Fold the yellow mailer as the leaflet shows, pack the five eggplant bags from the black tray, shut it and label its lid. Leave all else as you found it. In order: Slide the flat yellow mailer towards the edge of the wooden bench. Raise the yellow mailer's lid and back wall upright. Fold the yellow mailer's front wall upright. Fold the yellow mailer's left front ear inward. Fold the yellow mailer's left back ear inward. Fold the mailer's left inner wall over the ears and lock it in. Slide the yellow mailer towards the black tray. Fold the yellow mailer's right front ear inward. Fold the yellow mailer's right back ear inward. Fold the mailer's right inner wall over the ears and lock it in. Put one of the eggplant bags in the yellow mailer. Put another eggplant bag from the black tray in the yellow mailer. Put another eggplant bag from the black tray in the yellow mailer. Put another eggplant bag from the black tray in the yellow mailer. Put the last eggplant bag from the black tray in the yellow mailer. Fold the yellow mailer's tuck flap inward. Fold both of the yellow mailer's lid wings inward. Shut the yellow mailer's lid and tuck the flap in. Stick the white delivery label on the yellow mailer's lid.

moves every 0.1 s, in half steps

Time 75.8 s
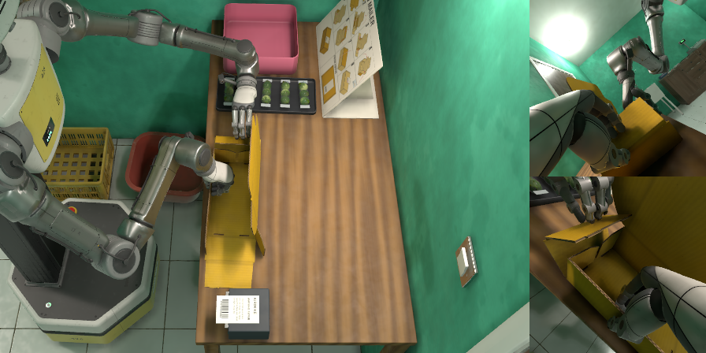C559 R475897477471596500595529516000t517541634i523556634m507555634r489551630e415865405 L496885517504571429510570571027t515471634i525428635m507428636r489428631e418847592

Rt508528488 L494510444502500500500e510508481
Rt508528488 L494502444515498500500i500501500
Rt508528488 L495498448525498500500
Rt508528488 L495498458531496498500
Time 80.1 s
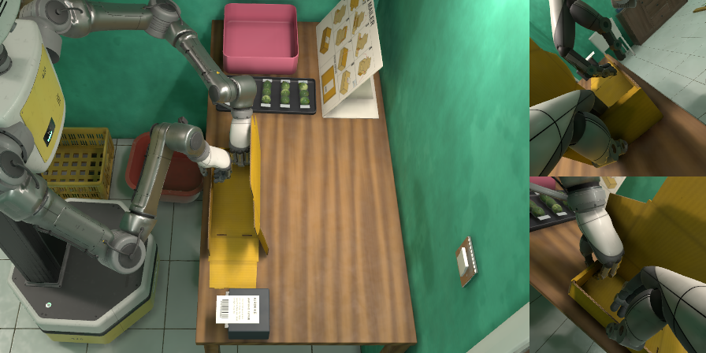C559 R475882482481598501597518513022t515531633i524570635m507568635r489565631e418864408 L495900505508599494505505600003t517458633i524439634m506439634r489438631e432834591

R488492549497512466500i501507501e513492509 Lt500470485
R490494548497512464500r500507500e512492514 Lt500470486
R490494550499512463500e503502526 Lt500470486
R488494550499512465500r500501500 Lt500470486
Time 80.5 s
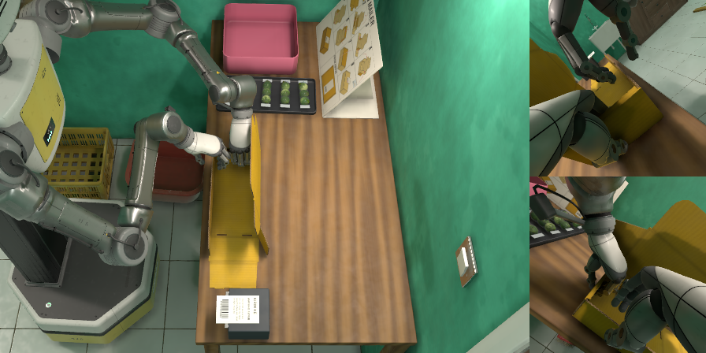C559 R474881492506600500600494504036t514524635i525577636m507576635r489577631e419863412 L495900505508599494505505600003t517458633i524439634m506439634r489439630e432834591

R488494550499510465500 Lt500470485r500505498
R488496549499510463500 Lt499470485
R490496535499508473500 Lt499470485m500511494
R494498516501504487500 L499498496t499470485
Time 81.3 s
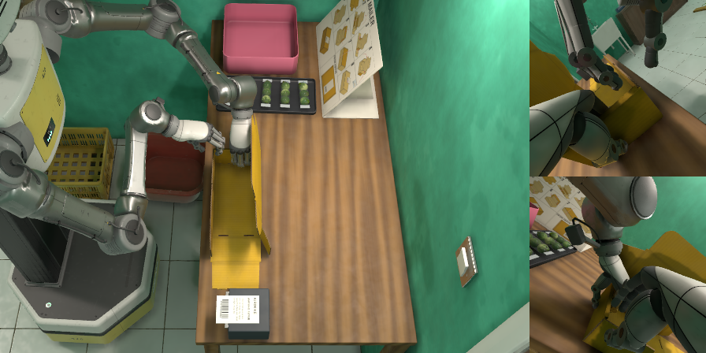C559 R473880502531595499595469496036t514524635i525577636m507577635r489577631e417865421 L495900504508599494505505600003t517458633i524439634m506439634r489439630e432834591

R498504499 Lt497474489i499512495m499510495r500504498
R498522499 Lt496479491i499510496m500509495r500503499
R500536498e494504493 L498498499t495482493i499508497m500508496
R498532499e496502493 L498500499t495485494i499506498m500507496r500502499
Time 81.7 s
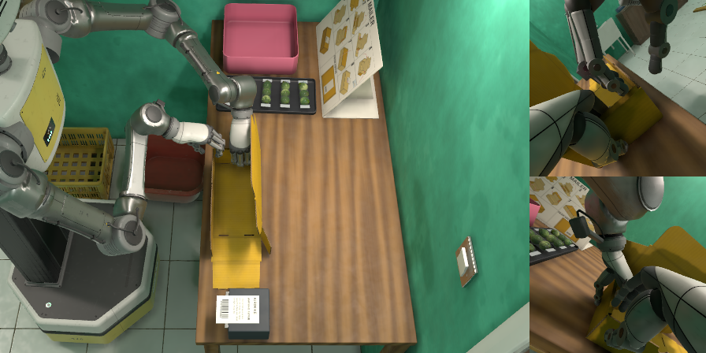C559 R473884502531595499595469496036t514524635i525576635m507577635r489577631e416866420 L495900505509599494505505600004t517459633i524438634m507439634r489439630e432834591

R498522499 L498502499t495486495i500505499m499506497
R497526497 L498502499t495486495
R499530496 L498502499t495486495i500504499r500501499
Ri501495500 Lt496486495
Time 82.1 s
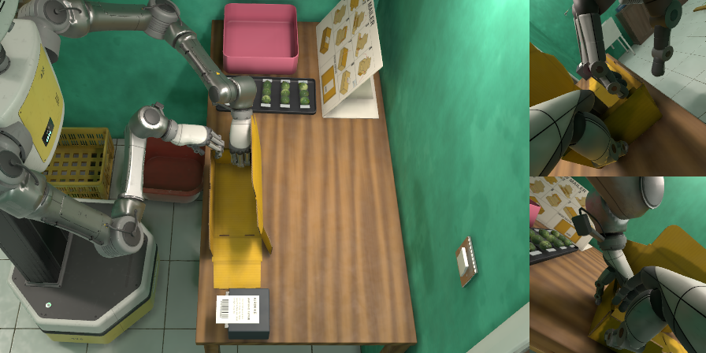C559 R472885502533594500594467496038t514524635i524581635m507577635r489577631e416866419 L495900505509599495505505600005t517460633i525438635m506439634r489439630e432835590

Ri501494500 L498502499t496487495
R505526497i501492500 Lt496487496r500501500
R503526497i501492500 Lt496487496
Ri501491500 Lt496487496
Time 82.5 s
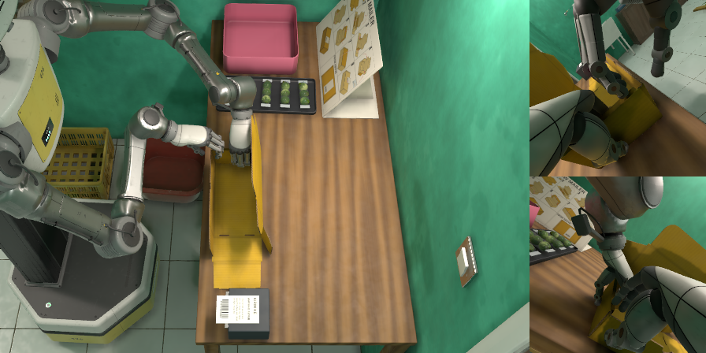C559 R472885502534594500594466496038t514524635i525580635m507577635r489577631e416866419 L495900505509599495505505600005t517460634i525438635m506439634r489439630e432835590

Lt496487495i500503499
Ri500490500 Lt496487495
Ri500490500 Lt496487495
R501528498i500489500 Lt496488496
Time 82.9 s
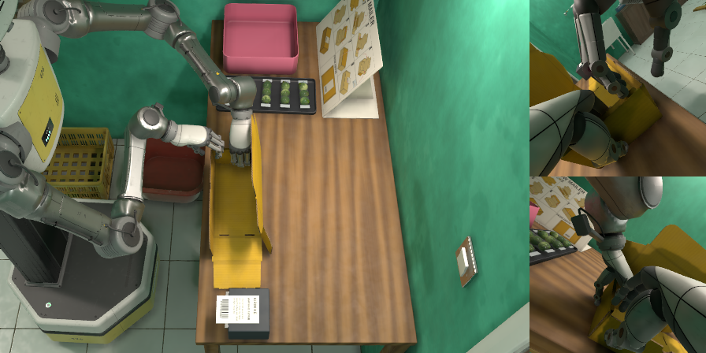C559 R472885502535594500594465495038t514524635i525580636m507577635r489577631e415866419 L495901505509599495505505600005t517459633i525438635m506439634r489439630e432835590

R501534498 Lt496488496
R501538498i500489499 Lt496488496
Ri500488499 Lt496488496
R503538497 Lt496487495
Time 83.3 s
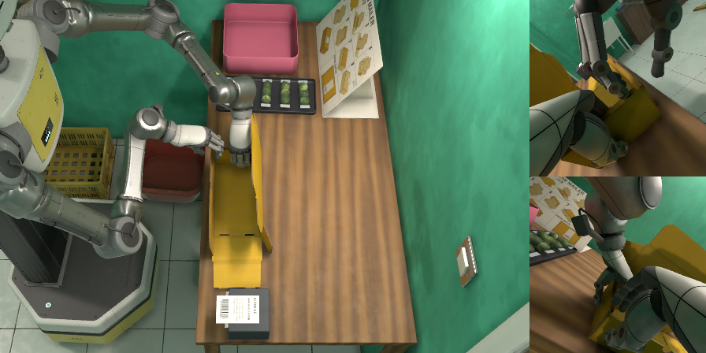C559 R472885502536593500593464495038t514524635i525580636m507577635r489577631e415866419 L495900505509599495505505600005t517460634i525438635m506439634r489439630e432835590

Ri500487498 Lt496487495i499504498
Ri500486498 Lt496487495
Lt496487496i499504499
Ri500486498 Lt496487496
Ri500485498 Lt496487496
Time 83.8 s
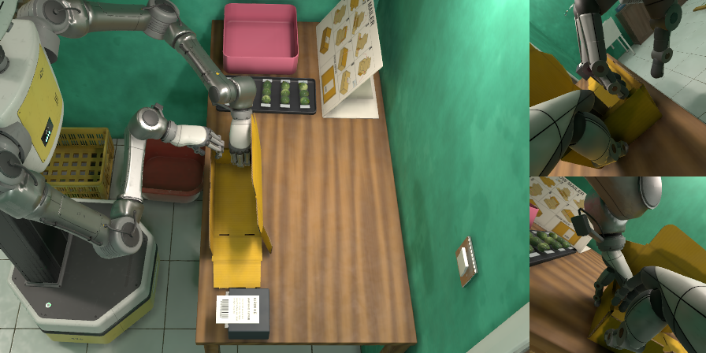C559 R472885502536593501593464495037t514524635i525579636m507577635r489577631e415866419 L495900505509599495505505600005t517460634i524438635m506439634r489439630e432835590

Lt496487495
R501532498 Lt496487495
R501516498i499484498 L500500498t496487495
R501498498i499484497 L500496498t496487495
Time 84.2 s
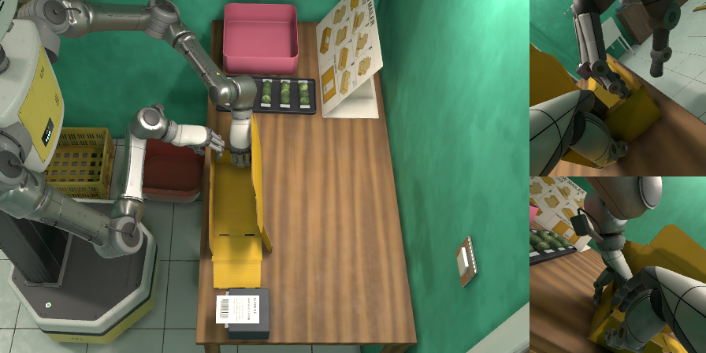C559 R473885502535594500594465495037t514524635i526578636m507577635r489577631e415866419 L495901505509599495505505600005t517460633i524438635m506439634r489439630e432835590

R500482498i499484497e514490507 L498494499t496487495
R485472491498498509500 L498492499t496487496
R450480465499492504500i499498500 Lt496487496
R427502448500488502500i500510502 Lt496487496
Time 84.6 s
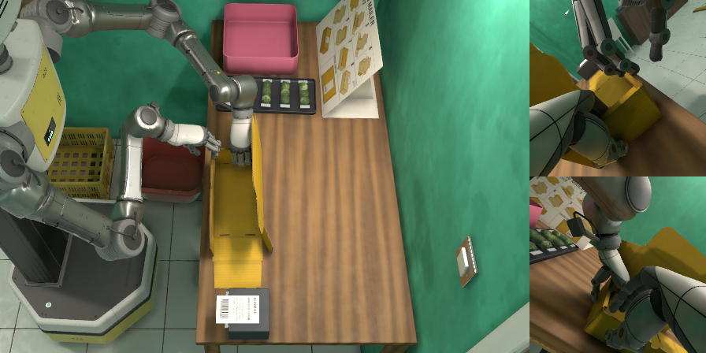C559 R467882498531595500595469499030t514524635i524564634m507577635r489577631e416866417 L495900505509599494505505600005t517459634i524438635m506439634r489439630e432834591

R444528459500490500500i500513502e469514442 Lt496487495r500502499
R474542480e481508468 Lt496487495i500505498m500507497
R497542495 Lt496487495
R504530499i500502500 Lt496487496
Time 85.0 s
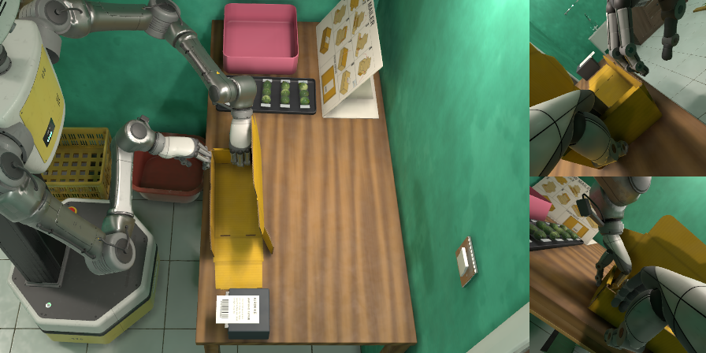C559 R463889494531595501595469502035t514524635i525576635m507576635r489577631e411869408 L495900505509599494505505600005t517459633i525438635m507439634r489439630e432835591

R508514500 Lt496487496
R512506497 Lt496487496r500501500
R514506497 Lt496486495
R516506498 Lt496486495
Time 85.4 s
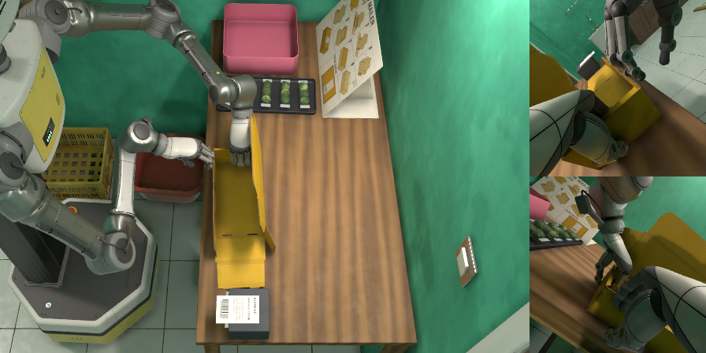C559 R465889494532595501595468502036t514524635i525577635m507576635r489577631e411869408 L495900505509599495504505600005t517460634i525438635m507439634r489440630e432835591

R516506498m500502501 Lt496486495
R514506497 Lt496486495
Rm500504501 Lt496486495
R501508498 Lt496486495
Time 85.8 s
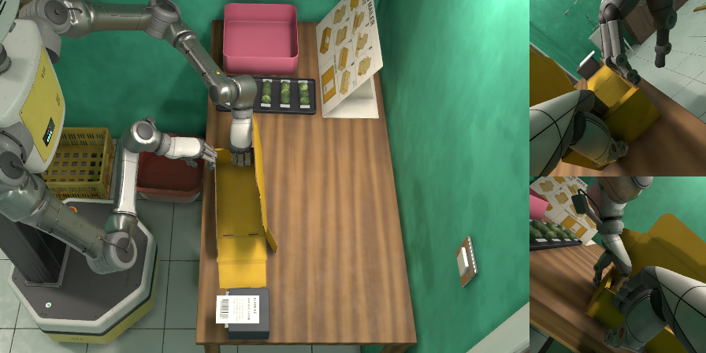C559 R467889495532595501595468502034t514524635i525577635m507573634r489577631e412868408 L495900505509599495504505600005t517460634i525438635m507440634r489440630e432835590

R491508498m500507502 Lt496486495
R483506498m500508502 Lt496486495r499500500
R479498497m500506502e497500497 Lt496486495
R483484498e504496501 Lt496486495
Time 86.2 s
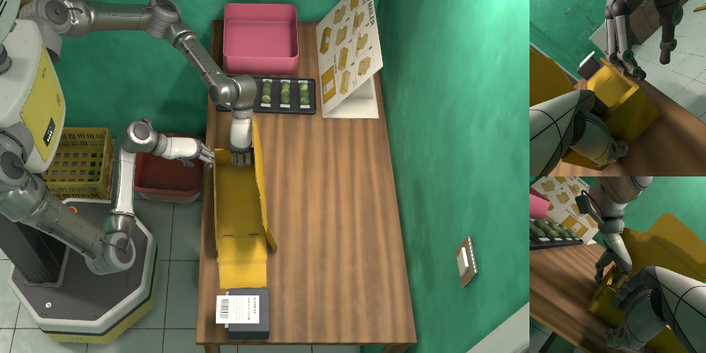C559 R464889494531595501595468502037t514524635i525577635m506579636r489577631e411869408 L495900505509599494505505600005t517460634i525438635m507440634r488440630e432835591

R497454503m500501501e519490510 Lt496486495
R516440513e531484525 Lt496486495
R545454530m500497499e540476537 Lt496486495
R559478537e539476540 Lt496486495
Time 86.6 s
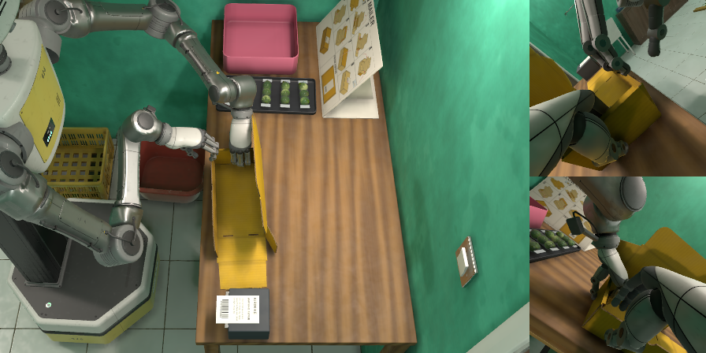C559 R468881497531595501595469502038t514524635i525577635m506580636r489577631e416866413 L495900505509599494505505600005t517460634i525438635m507440634r488440630e432834591

R539492525m500497499 Lt496486495
Lt496486495
Lt496486495
R497498497 Lt496486495
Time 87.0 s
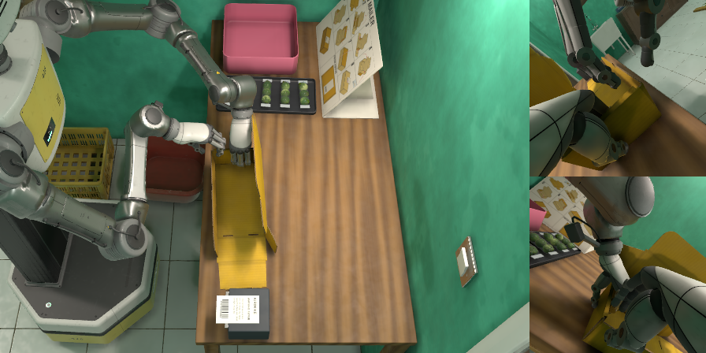C559 R473880501531595501595469502036t514524635i525577635m506577635r489577631e419864416 L495900505509599494505505600005t517460634i525438635m507440634r488440630e432834591

Lt496486495
Lt496486495
Lt496486495
R500500498 Lt496486495
Lt496486495
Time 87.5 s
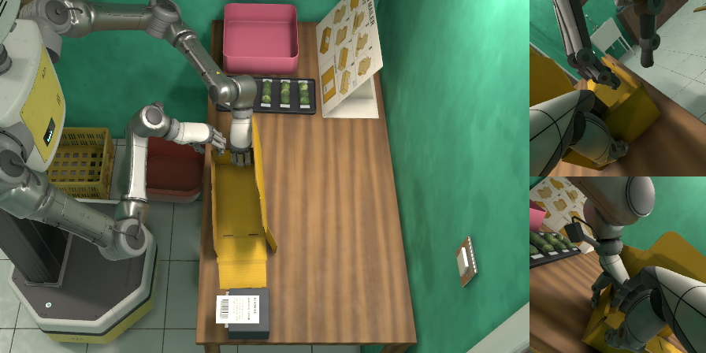C559 R473880501531595501595469502036t514524635i525577635m506577635r489577631e419864416 L495900505509599494505505600005t517460634i525438635m507440634r488440630e432834591

Lt496486495
R498498499 Lt496486495
Rt500502500m500499500 Lt496486495
R493504498499498490500t501506500i500496500m500496500r500496500 L498502499t496486495
R488510495500494475500t501506500m500495500 L498506499t496486495
R488518493500494469500t501506500i500496500m500495500r500495500 Lt496486495
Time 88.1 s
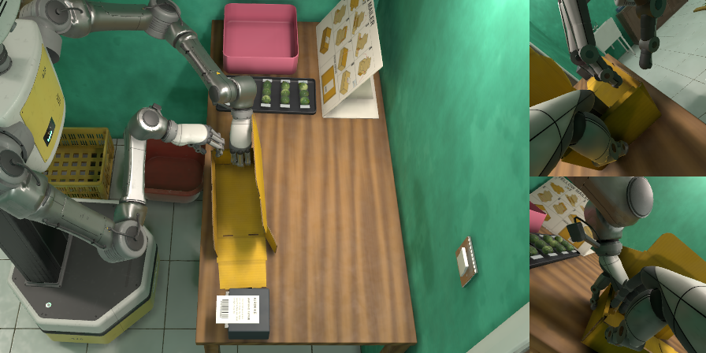C559 R473881501538592501592462504029t515529635i525574635m506574635r489574631e418865414 L495900505509599494505505600005t517460634i525438635m507440634r488440630e432835591

R490522492501494473500i500496500m500495500r500496500 Lt496486495
R499520496502496483500t500501500i501500500m500499500r500496500 L498504499t496486495
R510510498t500506498i500497499m500498499 Lt496486495
R516502498t500501500i500499500m500499500r500499500e512492499 Lt496486495
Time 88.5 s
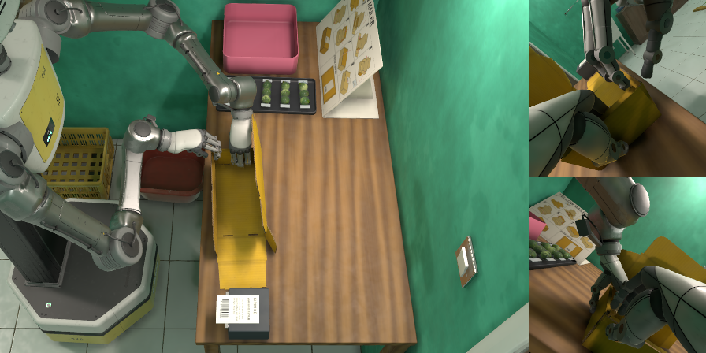C559 R473884500550587504586450506022t516533634i525571635m506570635r489570631e415866410 L495900505509599494505505600005t517460634i525438635m507440634r488440630e432835590

R516500498t500503499m500499500e515490500 Lt496486495
R514498498t500506499i500497500m500498500 Lt496486495
R514498498t500499500i500499500m501500500r500499500 Lt496486495
R512500499i500499500m500499500 Lt496486495
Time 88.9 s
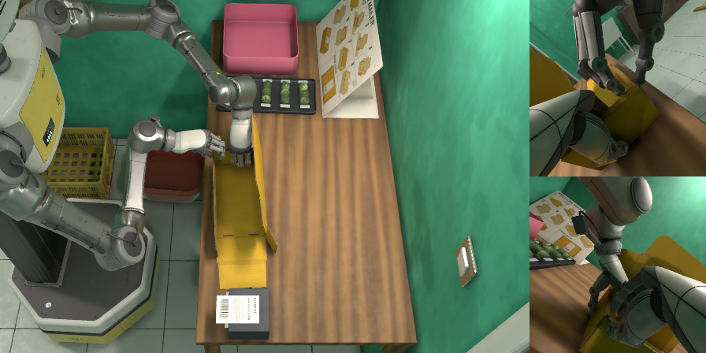C559 R476884500550587503587450506018t516534634i525568635m506568635r489569631e418864410 L495900505509599494505505600005t517460634i525438635m507440634r488440630e432835590

Rm500501500 Lt496486495
Lt496486495
Rr500501500 Lt496486495
Lt496486495
R501504498 Lt496486495
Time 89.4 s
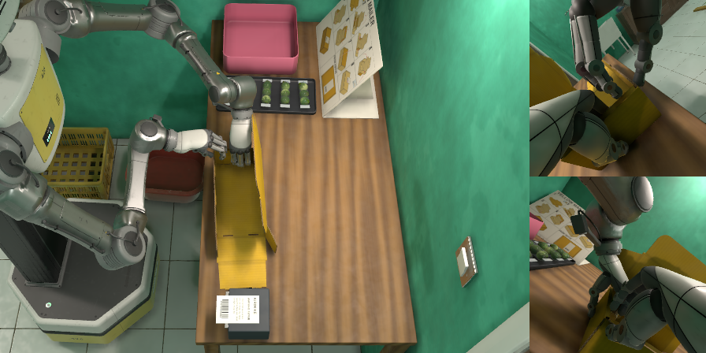C559 R477884500550587504587450506022t515531634i525569635m507569635r489569631e418864410 L495900505509599494505505600005t517460634i525438635m507440634r488440630e432835590

R501510498t500502500m500499500 Lt496486495
R500514498 Lt496486495
R500516498t500503499r500498500 Lt496486495
R501522498t501507498i500497499r500495500 Lt496486495
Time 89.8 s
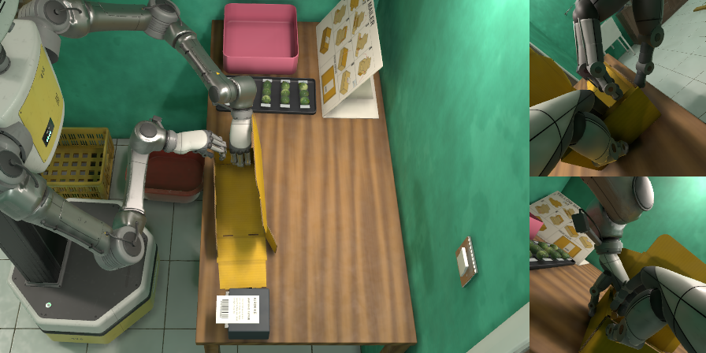C559 R477885500551586504586449505021t515532634i525570635m506568635r489569631e417865410 L495900505509599494505505600005t517460634i525438635m507440634r488440630e432835590

R504526499t501508498i500495499m500499499 Lt496486495
R504526499t500507498 Lt497486495
Rt500506499 Lt497486495
Rt500505499 Lt497486495
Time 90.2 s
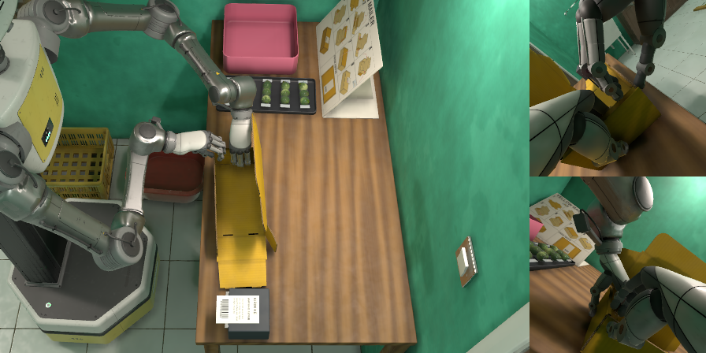C559 R477886501552585505585448505018t516535633i525572635m506567634r489565631e417865410 L495900505509599495505505600005t517460634i525438635m507440634r488440630e432835590

Rt500504499 Lt497486495
Rt500504499 Lt497486495
Rt500504499 Lt497486495
Lt497486495
Lt497486495
R505522497 Lt497486495
R503502495 Lt497486495
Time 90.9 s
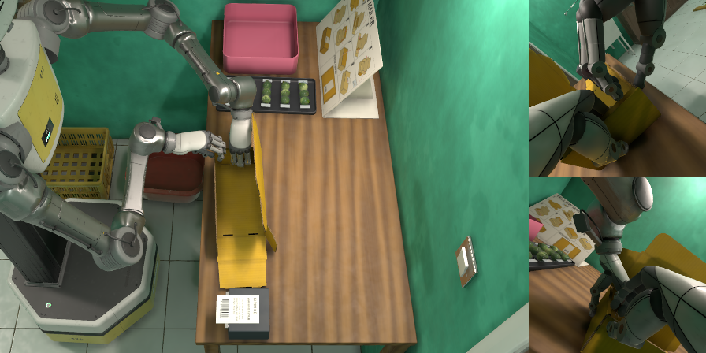C559 R477886500552585505585448505018t516535633i525572635m506567634r489565631e417865410 L495900505509599495505505600005t517460634i525438635m507440634r488440630e432835590

R499476494e513490501 Lt497486495
R499454480t500504499e515486488 Lt496487495
R498442459500500498500t499497501i500502501m500502501r500502500e512482466 Lt496487496
R506450434500500494500i500503501m500501501r500505500e506482441 Lt496487496
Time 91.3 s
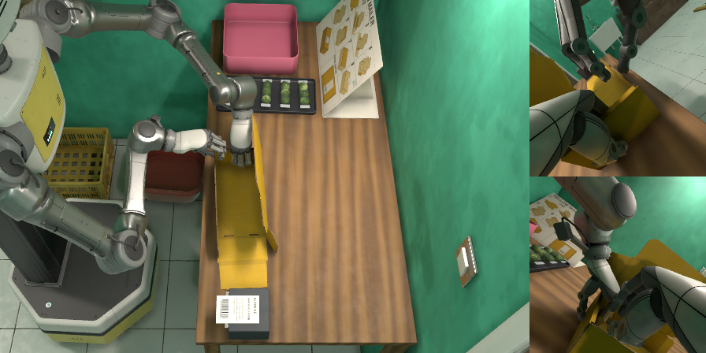C559 R477877495551586504586449506016t516536633i525567635m506568635r489566631e419863407 L495901505509599494505505600005t517459634i525437635m507439634r488440630e432835590

R514460424499500490500t499495501m500501501e503480431 Lt496487496
R511480448e501486454 Lt497487496
Lt497487495
L496502499t497487495
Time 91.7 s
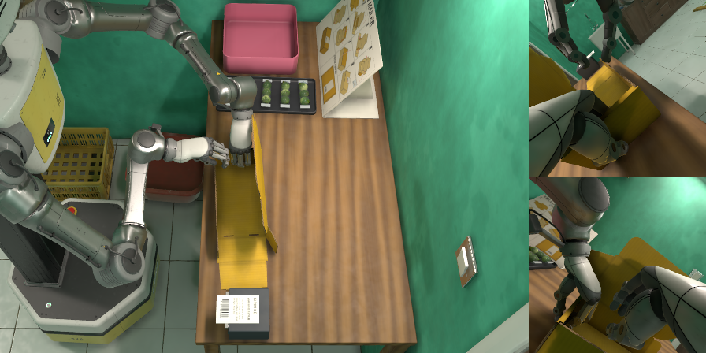C559 R480874486554584504584446506020t516532634i525569635m506569635r489570631e419860397 L495901505509599495504505600005t517459634i525437635m507439634r488440630e432835591

Lt497487495
Lt496487496
L498498499t497487496
R498498499 Lt497487496
Lt497487496
Lt497487496
Lt497487496
R499498496 Lt497487495
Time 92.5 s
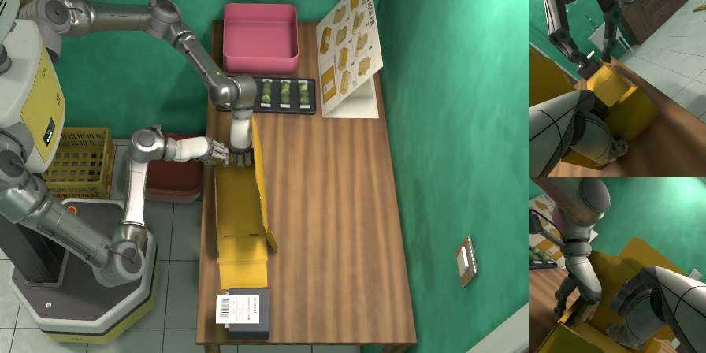C559 R479874487554584504584446506020t516532634i525569635m506569635r489570631e419860397 L495900505509599495505505600005t517459634i525437635m507439634r488440630e432835590

R499496490 L498500499t496487495
R506492482501502496500 L495502497t496487495r501500500
R530484472500502492500 Lt496488496
R559480464499502490500e519472468 Lt496487496
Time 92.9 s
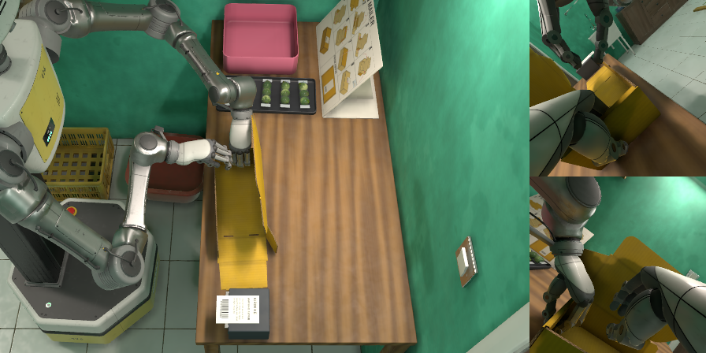C559 R484872483557582503582443505020t516532634i525569635m506569635r489570631e419860395 L495900504509599494505505600005t517459634i525437635m507439634r489439630e432835590

R584478466501500489500e530464474 L498502499t497487496
R595482476501500487500e533464483 Lt497487496
R586486489501500489500e531472498 Lt497487495
R571492496500500494500e526478506 Lt497487495
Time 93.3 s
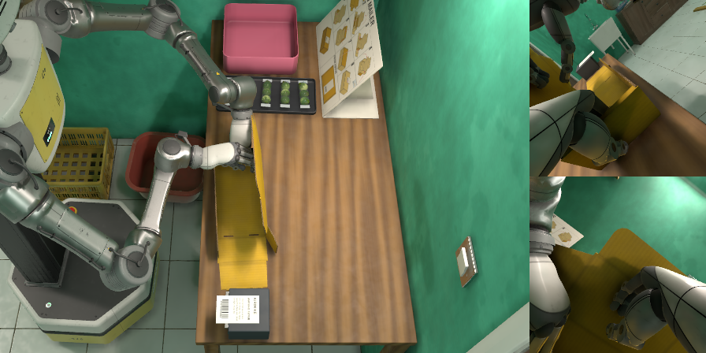C559 R502869479563578504578437505020t516532634i525569635m506568635r489570631e425853392 L495901504509599495505505600005t517459634i525437635m507439634r489439630e432835591

R562498499501500496500e523482511 Lt497487495
R556498500 Lt497488496
R535498499 Lt497488496
R512498499m500502501 Lt497488496
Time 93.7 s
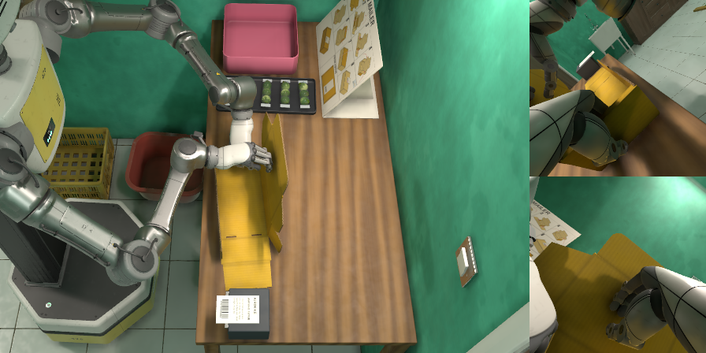C559 R512868480564577504577436505019t516532634i525569635m506567635r489570631e429850394 L495901504509599494505505600005t517459634i525437635m507439634r489439630e432835590

Rm500503501 Lt497488496
Lt497488496
Lt497488496
Lt497488496
Rm500503500 Lt497488496
Lt497488496
R496498499m500503501 Lt497490497i499506499m499506498
R467502494 Lt499496499i500502499m500502499
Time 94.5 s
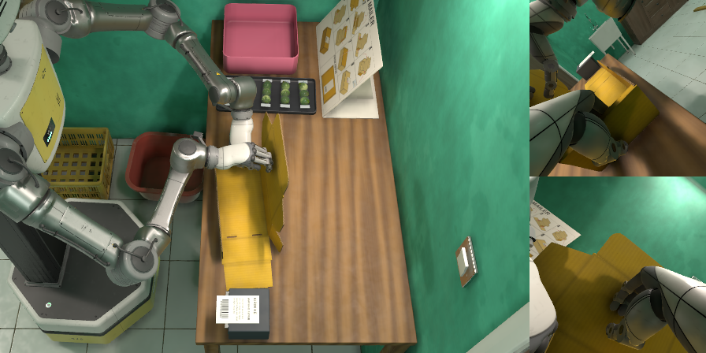C559 R511868480564577504577436504020t516532634i525569635m506569635r489570631e429850394 L495900504509599494505505600005t517459634i525436636m506439634r489439630e432835590

R433508486e471518474 Lt500501500i500500499m500499500
R411512481e461524469 Li500499500r500499500
R410510479m500499500e459522469 L498498500t500501500i500499500m500499500r500498500
R426504477495494512500e472506464 L498460500t500501500i500499500
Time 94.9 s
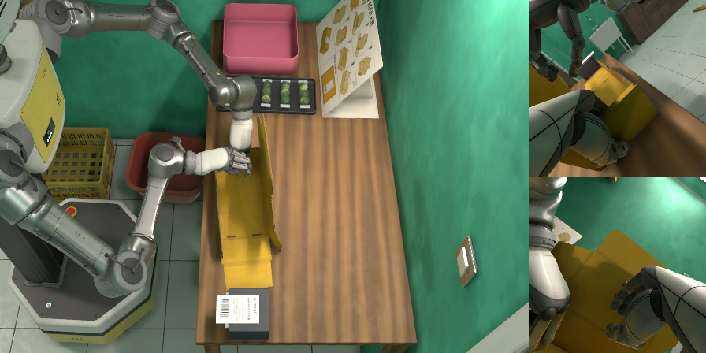C559 R495871476564577504577436505021t516532634i525569635m506570636r489570631e422854388 L495900504508599495505505600009t517461634i526435635m507437635r489438630e432835590

R446498475490486525500m500498499e493482454 L498416499t500502500i500498500m500497500r500497500
R460492471490484534500e506466451 L497398497500496500500t499508500i500494500m500494500r500493500
R462492471488484534500e511462454 L497408495500492500500t498512500i500491500m500490500r500489501
R462492471488482534500e513458455 L493434489499484502500t498509500i499494500m500492501
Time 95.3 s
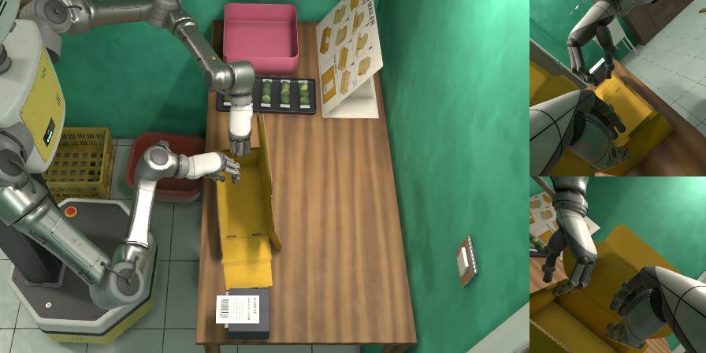C559 R487870471547588504587453517020t516532634i525569635m506569635r489570631e422849379 L495883504509599495502505600021t516467634i526429635m507431635r489432631e433827595

R462492471488482534500e514454457 L489458482499474502500
R464492470489484536500e517450461 L486478479499468504500
R462492473489484536500e518448465 L486486477499464504500
R462492473488484534500e518446466 L486492477499464502500
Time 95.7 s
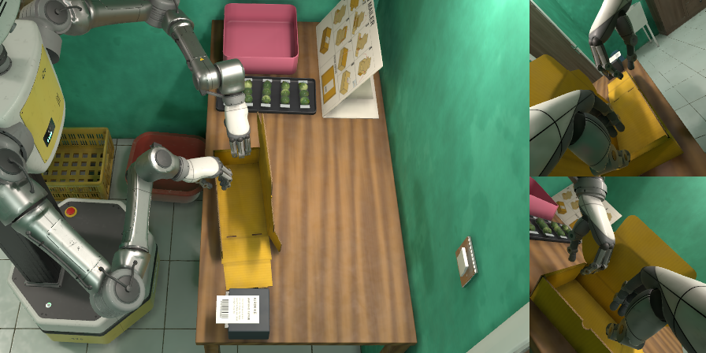C559 R477870464521598499592480533020t516532634i525569635m506569635r489570631e425840370 L493877500507600496477506597029t515472634i525426635m507427635r489426631e432828596

R464492472488482534500 L486494477499462502500
R464494472488482534500 L483496475499462502500
R464494474488484534500 L485494475499462502500
R466496472490484534500 L485494475499462502500
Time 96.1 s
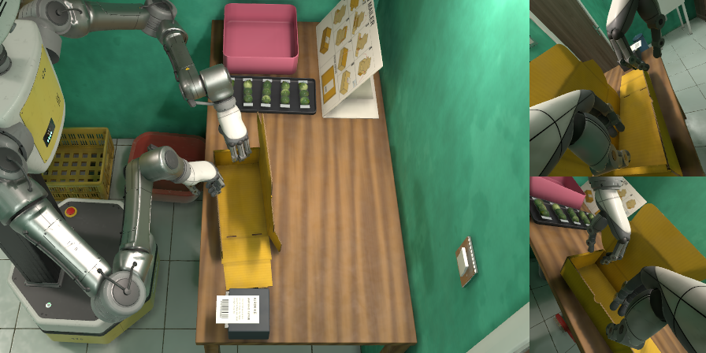C559 R469869458499600492589505545020t516532634i525569635m506569635r489570631e428829364 L490876495506600497452506588029t515472634i525426635m507427635r489426631e429836593

R467498467491482531500 L485496475499462502500
R470500462493482529500 L485496475499460502500
R475500457492482525500 L483496473499460502500
R481502449495482520500 L484496471498462500500
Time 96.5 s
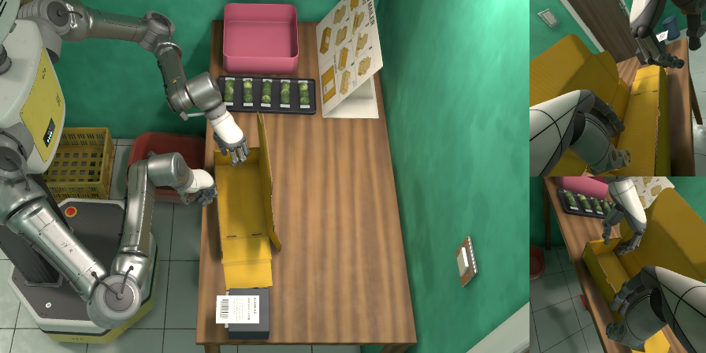C559 R464869450483597485581522554020t516532634i525569635m506569635r489570631e427820358 L488876490505600497432506573029t515472634i525426635m507427635r489426631e427845586

R487506441498480515500 L484498471498462500500
R498510426504478507500 L483500467500462500500
R506514412508478500500 L485502465500462500500
R515520397513478493500 L484502461500462500500
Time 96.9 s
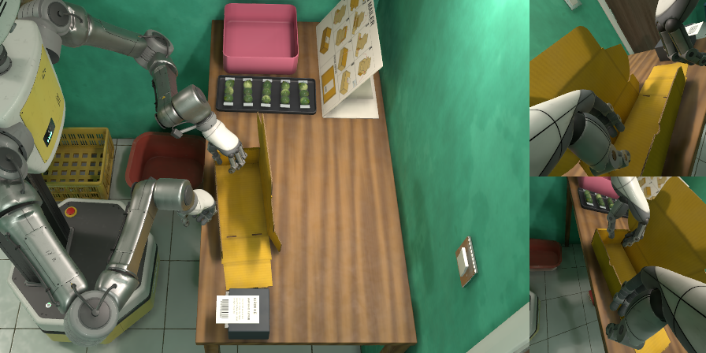C559 R464872433481597484569525568020t516532634i525569635m506569635r489570631e418813347 L485876483505600497413506549029t515472634i525426635m507427635r489426631e425854575

R520522392515478488500e412456431 L483504459500462498500
R521522389517476485500 L483504459501462498500
R522520391515476486500 L484504461501462498500
R524522391515476486500 L484504461501462498500
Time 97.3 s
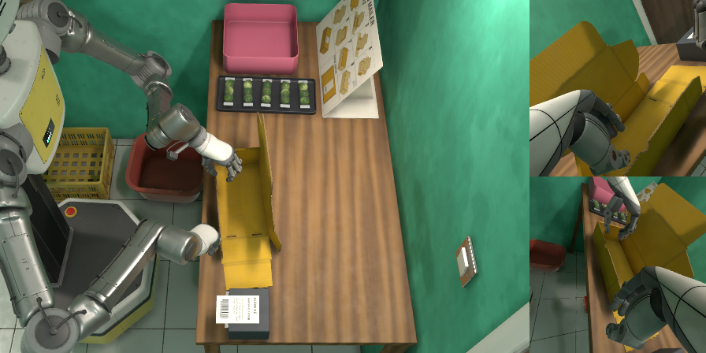C559 R470877411491599494558510581020t516532634i525569635m506569635r489570631e401803334 L482877474507600498403507523029t515472634i525426635m507427635r489426631e424861559

R524522391515476486500 L484504461501462498500
R524522391515476486500 L483504459500462498500
R521520396515478486500 L486504460500462498500e497508422
R514512433510484489500 L490502476501474498500
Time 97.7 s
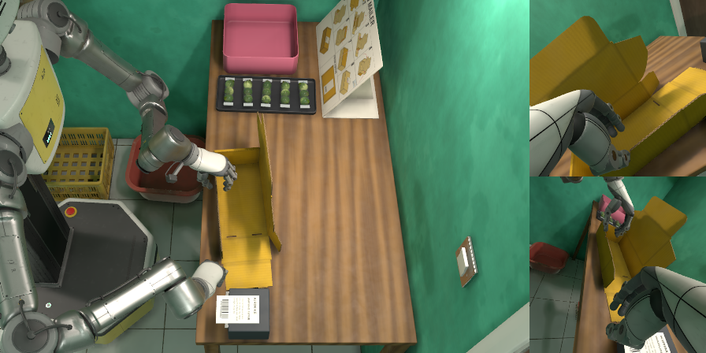C559 R476881389501600504545495589020t516532634i525569635m506569635r489570631e394797330 L480878466508600500400508496029t515472634i525426635m507427635r489426631e423865543

R504502476
L497500503500500500500
hold
hold
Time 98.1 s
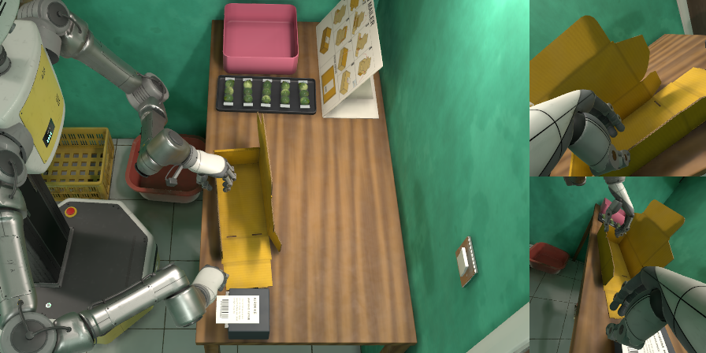C559 R476881388502600505544495590020t516532634i525569635m506569635r489570631e393797330 L480878466509600501401509494029t515472634i525426635m507427635r489426631e423865541

hold
hold
R497498505
hold
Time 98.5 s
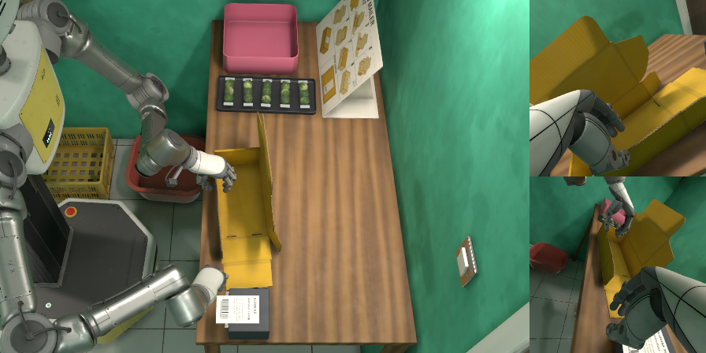C559 R476882388502600505544495590020t516532634i525569635m506569635r489570631e393797330 L480878465509600501401509495029t515472634i525426635m507427635r489426631e423865540

R497496505
hold
hold
Rt500502500i500504501m500501500
Rt502512500i502524502m500513504r500504502
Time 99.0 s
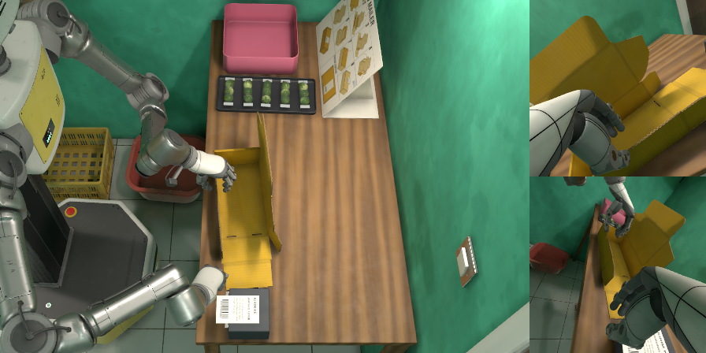C559 R476881388502600505544495590021t516533634i525571636m506569635r489570631e393797330 L480878465509600501401509495029t515472634i525426635m507427635r489426631e423865541

Rt507540491i504554493m500543505r499524504
Rt512561476i503569479m499574492r496557496
Rt512558469i502558472m498579474r493571481
Rt509538474i500533477r493560472
